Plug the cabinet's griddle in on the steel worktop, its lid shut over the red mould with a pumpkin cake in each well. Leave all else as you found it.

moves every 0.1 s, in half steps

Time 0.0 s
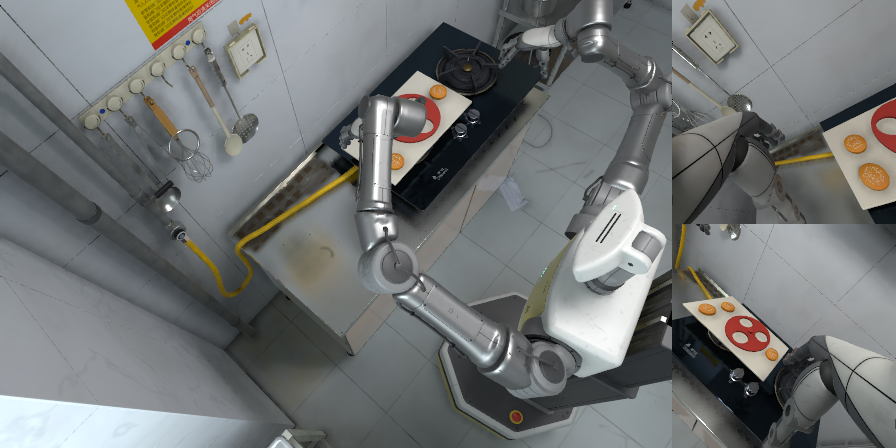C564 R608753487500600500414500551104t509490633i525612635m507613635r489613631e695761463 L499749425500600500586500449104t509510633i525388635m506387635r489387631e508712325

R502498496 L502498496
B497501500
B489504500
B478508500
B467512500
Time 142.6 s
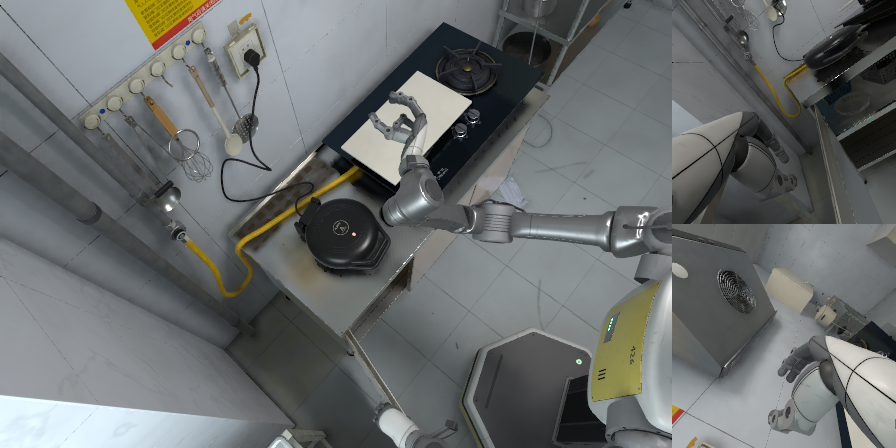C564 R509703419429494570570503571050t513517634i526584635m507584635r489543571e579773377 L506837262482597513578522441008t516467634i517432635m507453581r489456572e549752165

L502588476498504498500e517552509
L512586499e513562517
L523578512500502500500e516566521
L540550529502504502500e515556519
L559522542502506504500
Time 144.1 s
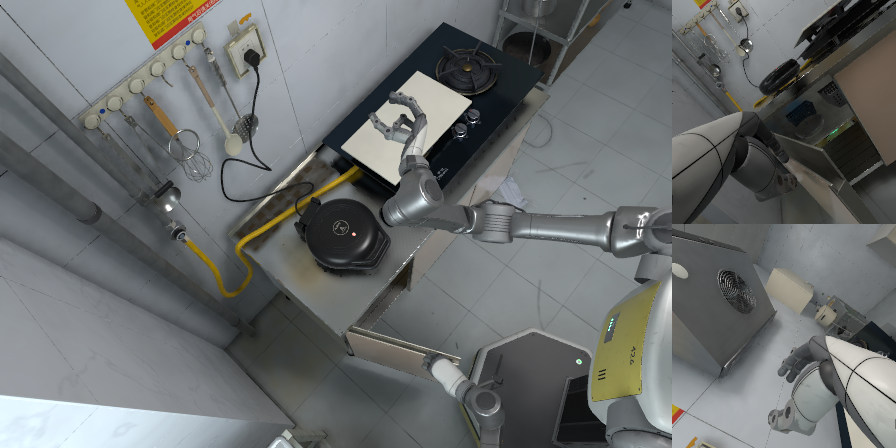C564 R509703419429494570570503571050t513517634i526584635m507584635r489543571e579773377 L542862304471592528566540436009t516468634i517432635m507453581r489456572e563798192

L529506602517506515500e520550581
L521508603517506517500e516544583
L512510603519508517500e510536587
L504510604521508518500e503528592
L494510605521508518500e493518599
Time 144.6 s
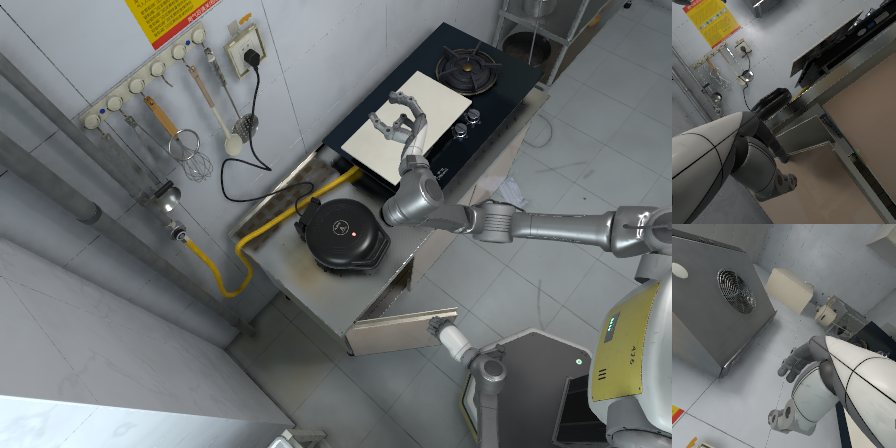C564 R509703419429494570570503571050t513517634i526584635m507584635r489543571e579773377 L546864334459580544554560441009t516468634i517432635m507453581r489456572e567810215

L485512603519508517500e490510605
L477510600519506515500e486500609
L471510596519506515500
L464510589515506513500
L462508579511504509500
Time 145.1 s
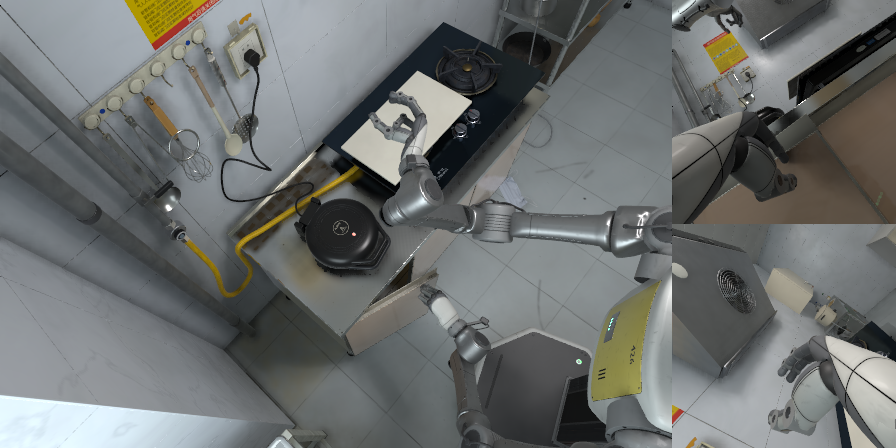C564 R509703419429494570570503571050t513517634i526584635m507584635r489543571e579773377 L538867361451564560540577450009t516468634i517432635m507453581r489456572e564810245

L462506563508502505500
L466504553506500504500
L467504546504500504500
L475502538502500504500
L506494502
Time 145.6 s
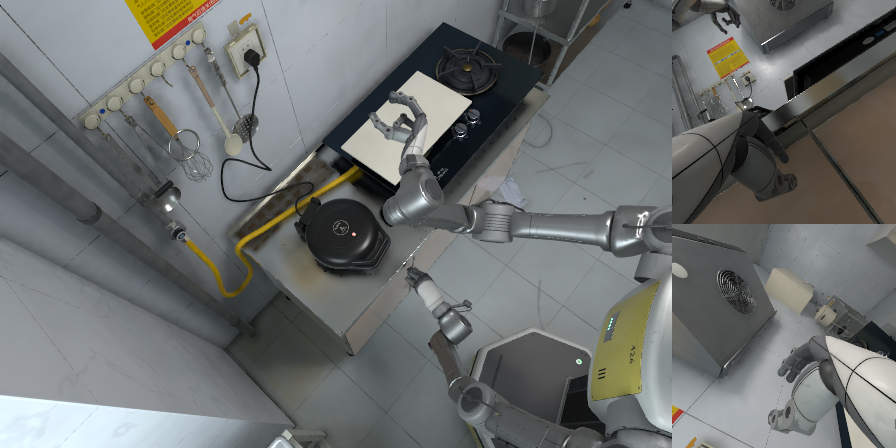C564 R509703419429494570570503571050t513517634i526584635m507584635r489543571e579773377 L529868376449557564535582455009t516468634i517432635m507453581r489456572e566805267

L541484463500498500500
L556474442
L556466440
L552460442
L548456444
